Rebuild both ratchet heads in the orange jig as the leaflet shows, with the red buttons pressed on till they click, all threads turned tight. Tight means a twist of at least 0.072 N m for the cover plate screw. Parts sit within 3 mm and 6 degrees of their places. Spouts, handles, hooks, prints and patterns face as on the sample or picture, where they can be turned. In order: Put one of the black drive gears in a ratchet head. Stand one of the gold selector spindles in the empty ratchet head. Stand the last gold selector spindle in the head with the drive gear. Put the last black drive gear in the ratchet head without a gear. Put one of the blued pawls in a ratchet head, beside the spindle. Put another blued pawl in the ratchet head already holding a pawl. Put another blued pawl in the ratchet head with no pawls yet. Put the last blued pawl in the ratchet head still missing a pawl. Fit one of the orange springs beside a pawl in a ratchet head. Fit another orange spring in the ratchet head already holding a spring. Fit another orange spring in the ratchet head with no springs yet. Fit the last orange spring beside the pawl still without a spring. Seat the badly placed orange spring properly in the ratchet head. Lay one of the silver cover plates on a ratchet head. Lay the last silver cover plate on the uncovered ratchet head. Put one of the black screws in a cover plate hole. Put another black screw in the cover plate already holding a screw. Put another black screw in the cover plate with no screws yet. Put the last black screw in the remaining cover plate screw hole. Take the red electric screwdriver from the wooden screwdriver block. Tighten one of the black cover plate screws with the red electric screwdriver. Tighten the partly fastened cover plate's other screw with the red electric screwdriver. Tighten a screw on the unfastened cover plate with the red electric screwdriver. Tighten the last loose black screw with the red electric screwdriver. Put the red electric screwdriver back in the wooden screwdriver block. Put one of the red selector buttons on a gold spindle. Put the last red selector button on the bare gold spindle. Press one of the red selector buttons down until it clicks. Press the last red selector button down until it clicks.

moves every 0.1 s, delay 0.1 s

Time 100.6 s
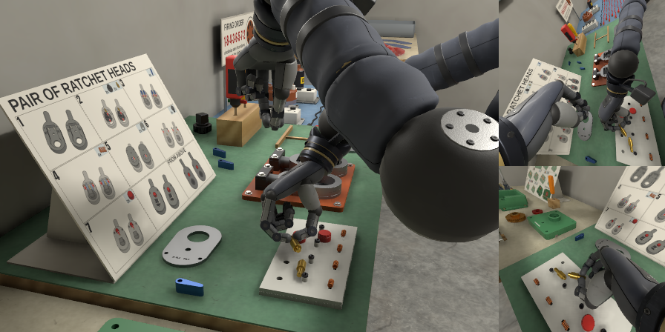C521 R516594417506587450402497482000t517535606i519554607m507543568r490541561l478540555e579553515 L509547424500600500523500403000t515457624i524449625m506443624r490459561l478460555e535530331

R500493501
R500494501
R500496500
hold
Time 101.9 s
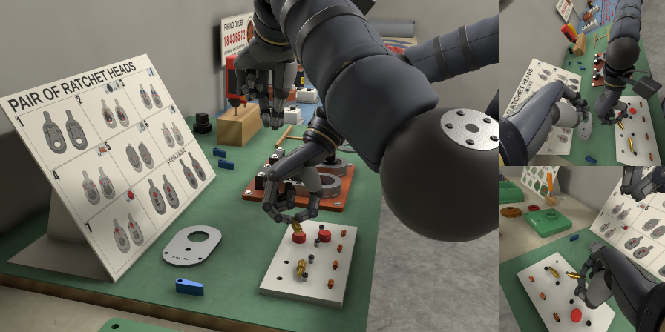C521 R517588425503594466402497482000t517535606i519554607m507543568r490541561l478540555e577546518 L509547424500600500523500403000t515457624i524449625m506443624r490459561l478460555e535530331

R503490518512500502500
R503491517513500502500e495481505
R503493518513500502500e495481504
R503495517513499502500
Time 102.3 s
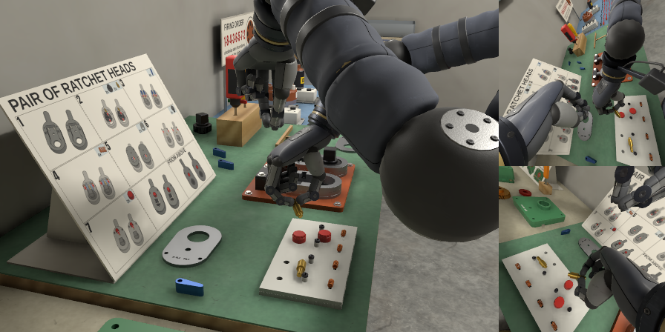C521 R518585433500599484402497481000t517535606i519554607m507543568r490541561l478540555e575539520 L509547424500600500523500403000t515457624i524449625m506443624r490459561l478460555e535530331

R503498518513500502500
R504500518513500502500
R503500518513500502500
R503500517513500502500
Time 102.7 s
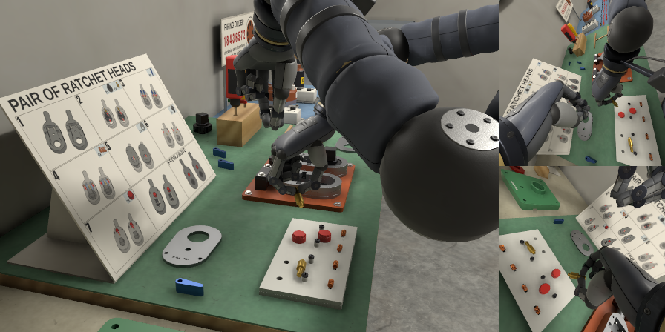C521 R519584441497600501402497481000t517535606i519554607m507543568r490541561l478540555e574534521 L509547424500600500523500403000t515457624i524449625m506443624r490459561l478460555e535530331

R503500517513500502500
R503500517513500502500
R503500518513500503500
R504500518513500502500e497488500
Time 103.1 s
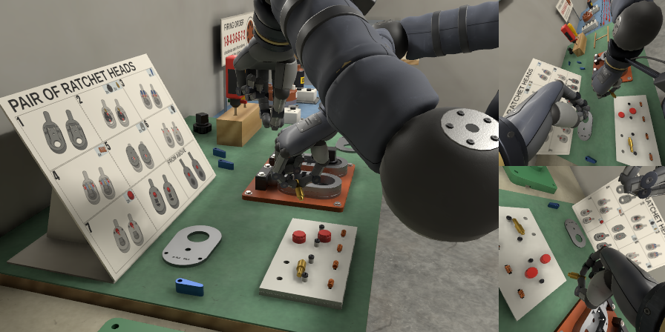C521 R520584449494598520402498480000t517535606i519554607m507543568r490541561l478540555e573531521 L509547424500600500523500403000t515457624i524449625m506443624r490459561l478460555e535530331

R503500518513500502500
R503500517513500502500
R503501517513500502500
R503501518513500502500
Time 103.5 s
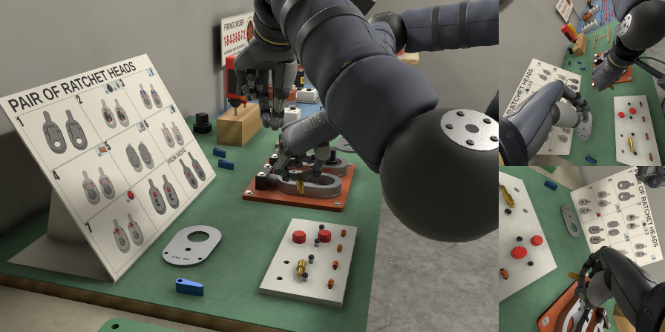C521 R521584457490592538402498480000t517535606i519554607m507543568r490541561l478540555e572527521 L509547424500600500523500403000t515457624i524449625m506443624r490459561l478460555e535530331

R503501518512500502500
R503501518512500503500
R503501518513500502500
R503501518513500502500
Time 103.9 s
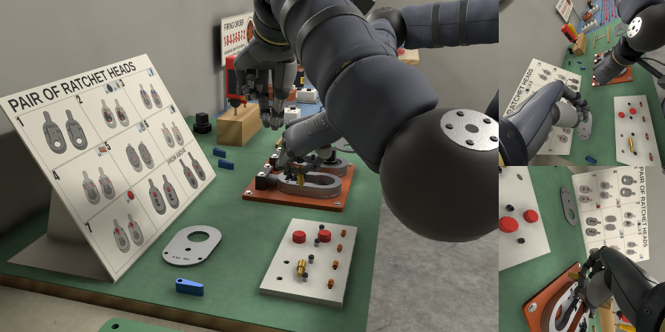C521 R522585467487581557402499479000t517535606i519554607m507543568r490541561l478540555e572525521 L509547424500600500523500403000t515457624i524449625m506443624r490459561l478460555e535530331

R503501518513500502500
R503501518513500502500e498494498
R503501518513500502500e497493496
R503501518513500502500
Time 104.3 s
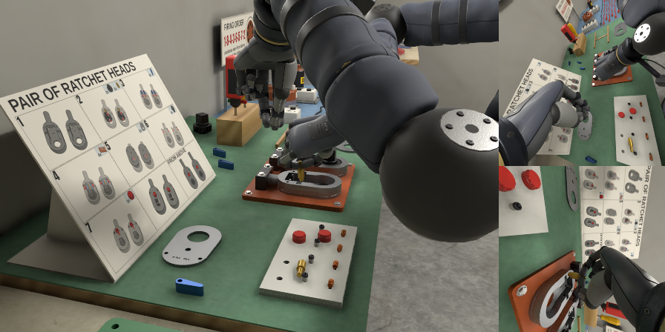C521 R523584474485570569402499479000t517535606i519554607m507543568r490541561l478540555e571522520 L509547424500600500523500403000t515457624i524449625m506443624r490459561l478460555e535530331

R503502516512500502500
R502503513510500502500
R502504510507500501500
R501506505
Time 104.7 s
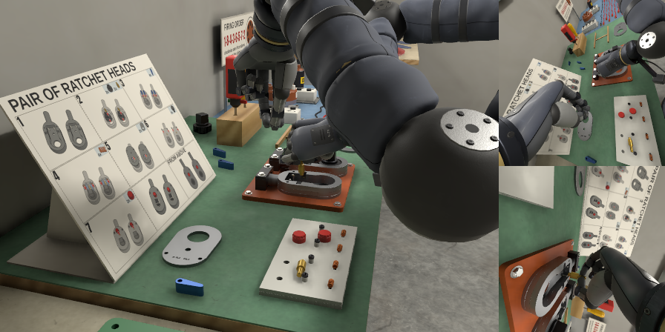C521 R524585482483557580402500479000t517535606i519554607m507543568r490541561l478540555e571522520 L509547424500600500523500403000t515457624i524449625m506443624r490459561l478460555e535530331

R500508502
R500509500
R501509500
R500507500500500501500
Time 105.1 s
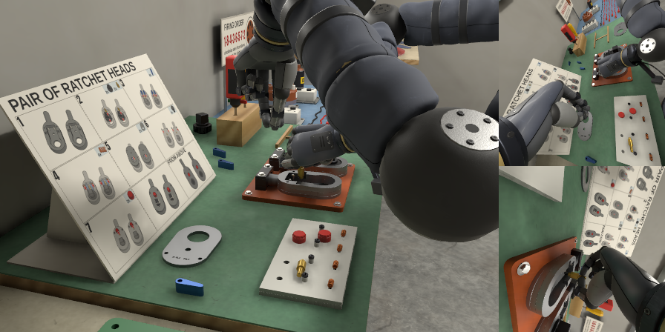C521 R524589482483557581402500479000t517535606i519554607m507543568r490541561l478540555e571525519 L509547424500600500523500403000t515457624i524449625m506443624r490459561l478460555e535530331

R500504500
R500502500
hold
hold
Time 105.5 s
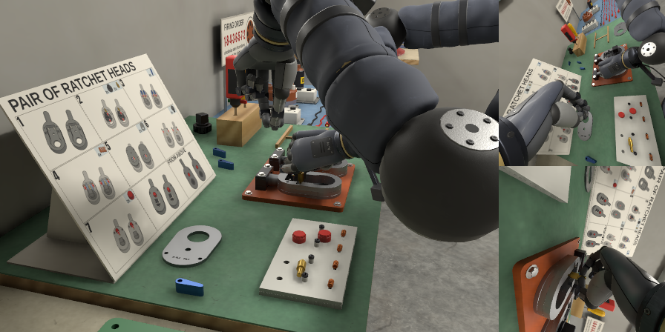C521 R524590482482556581402500479000t517535606i519554607m507543568r490541561l478540555e571526519 L509547424500600500523500403000t515457624i524449625m506443624r490459561l478460555e535530331

hold
L500501502501501501500
L500502506502503502500
L501505514504507504500
L501507522506510506500
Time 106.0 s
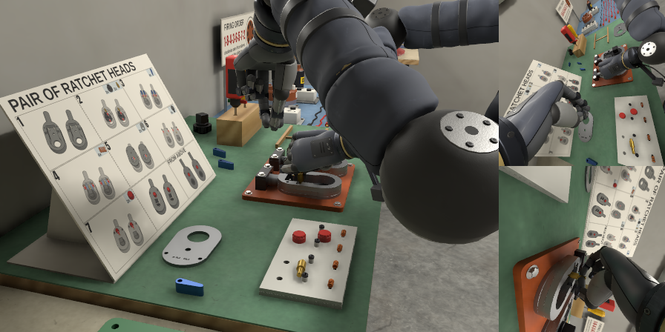C521 R524590482482556581402500479000t517535606i519554607m507543568r490541561l478540555e571526519 L508547426498600502519503402000t515457624i524449625m506443624r490459561l478460555e534532332

L502510528508512508500
L502511531509513509500e497512512
L501511532509514509500
L501511532509514509500
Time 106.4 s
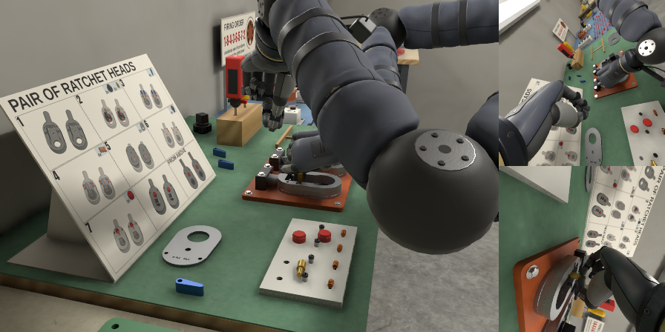C521 R524590482482556581402500479000t517535606i519554607m507543568r490541561l478540555e571526519 L509552438488598515500515401000t515457624i524449625m506443624r490459561l478460555e533537338

L502512532509515509500
L501512531509514509500
L501511531510514509500
L501511531510514509500
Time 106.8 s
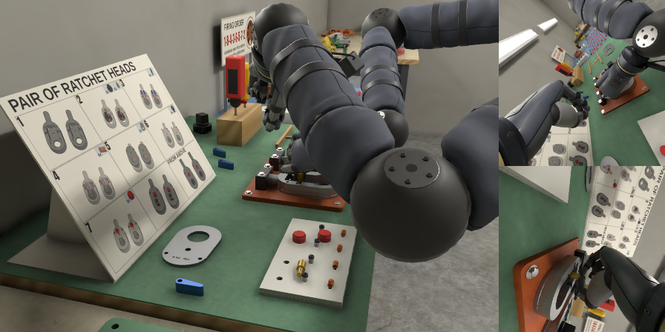C521 R524590482482556581402500479000t517535606i519554607m507543568r490541561l478540555e571526519 L509556453480593531477526406000t515457624i524449625m506443624r490459561l478460555e532545346

L500511531510514510500
L500512531509514510500
L501512531509514509500
L501512532509514509500
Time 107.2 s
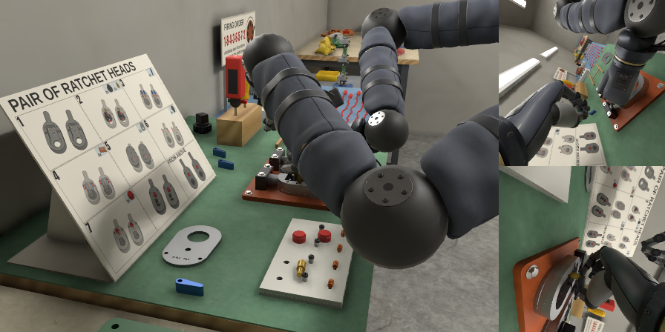C521 R524590482482556581402500479000t517535606i519554607m507543568r490541561l478540555e571526519 L509562469476583550451534420000t515457624i524449625m506443624r490459561l478460555e533552356

L500512532509514509500
L500512531509514510500
L500512531510515510500
L500512531510515509500
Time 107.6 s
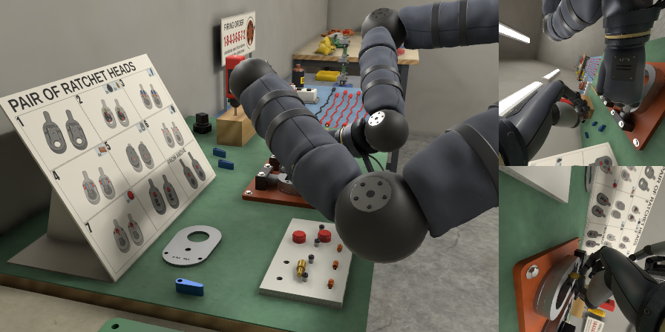C521 R524590482482556581402500479000t517535606i519554607m507543568r490541561l478540555e571526519 L509567483478572566431536438000t515457624i524449625m506443624r490459561l478460555e534558370

L499511532509514509500
L499512532509514510500
L499512532509514510500
L499512531509513510500
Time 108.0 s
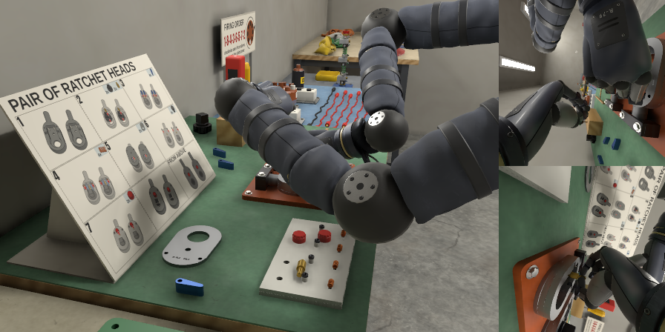C521 R524590482482556581402500479000t517535606i519554607m507543568r490541561l478540555e571526519 L509571497485559579415533459000t514457624i524449625m506443624r490459561l478460555e537559387

L499510529508513509500
L499510526507511508500e501479539
L499506518505508506500e500479527
L499504508503504503500e499487514
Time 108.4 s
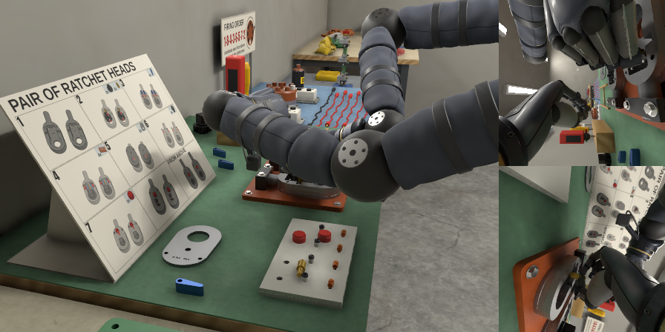C521 R524590482482556581402500479000t517535606i519554607m507543568r490541561l478540555e571526519 L509575508492550586407527476000t514457624i524449625m506443624r490459561l478460555e538552403

L500502502
hold
L500499500
hold
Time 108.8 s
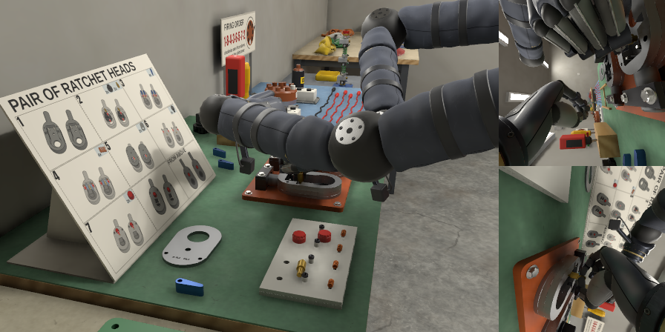C521 R524590482482556581402500479000t517535606i519554607m507543568r490541561l478540555e571526519 L509575509494548587406526479000t514457624i524449625m506443624r490459561l478460555e538551405

hold
R501500500500500501500
R501500500500500503500
R501500500500500506500
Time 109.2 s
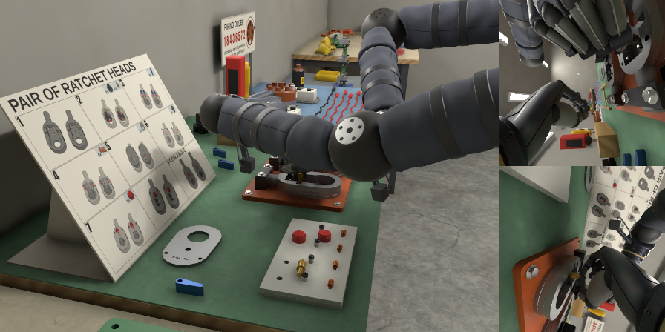C521 R524590482482556581402498479000t517535606i519554607m507543568r490541561l478540555e571526519 L509575509493548587406526478000t514457624i524449625m506443624r490459561l478460555e538551405

R501500501500500507500e499502497
R501501501501500506500
R500500500501500504500
R500500500500500502500
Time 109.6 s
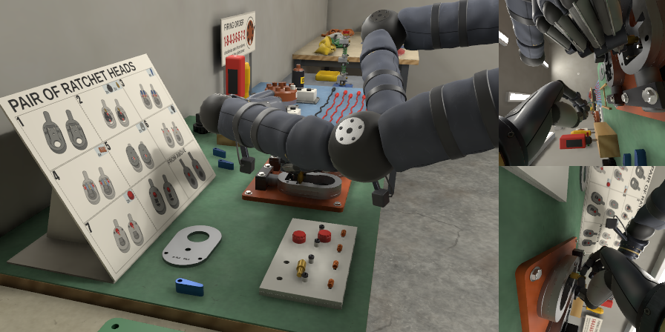C521 R524590482477554581403490479000t517535606i519554607m507543568r490541561l478540555e571527518 L509575509493548587406526478000t514457624i524449625m506443624r490459561l478460555e538551405

R500500500500500501500
L500500500
hold
hold
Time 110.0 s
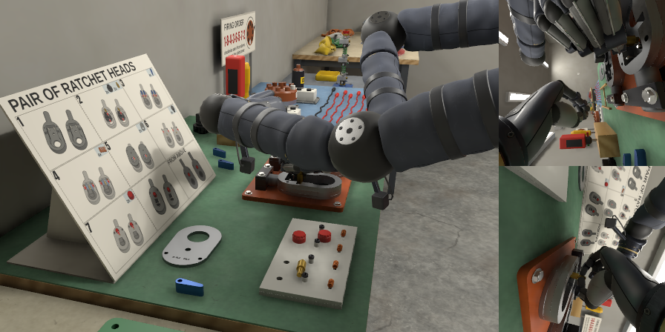C521 R524590482476554581403489479000t517535606i519554607m507543568r490541561l478540555e571527518 L509575509493548587406526478000t514457624i524449625m506443624r490459561l478460555e538551405

R500500500
R501501501
R501502501
R500502500
R500502500
R500503500
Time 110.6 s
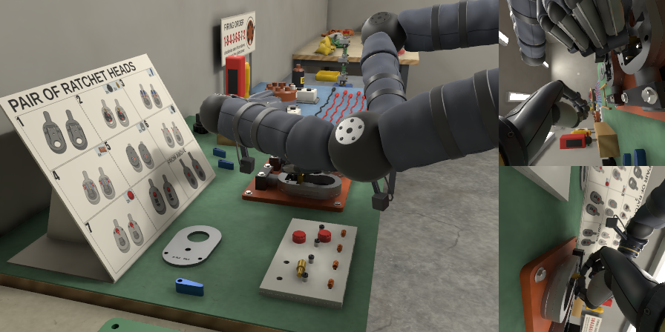C521 R524591483476554581403489479000t517535606i519554607m507543568r490541561l478540555e571528518 L509575509493548587406526478000t514457624i524449625m506443624r490459561l478460555e538551405

R500503500
R500502499
hold
hold
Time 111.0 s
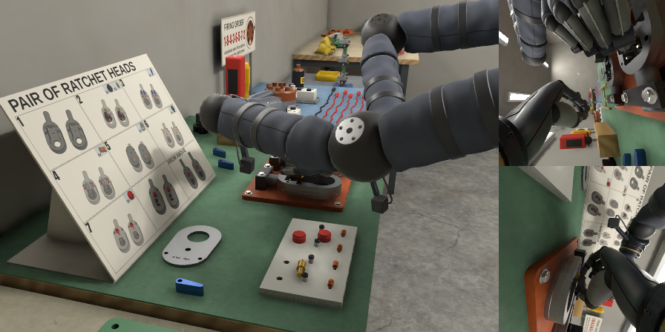C521 R524592483476554581403489479000t517535606i519554607m507543568r490541561l478540555e571528518 L509575509493548587406526478000t514457624i524449625m506443624r490459561l478460555e538551405

hold
R500501500
hold
R501501500
R501501500
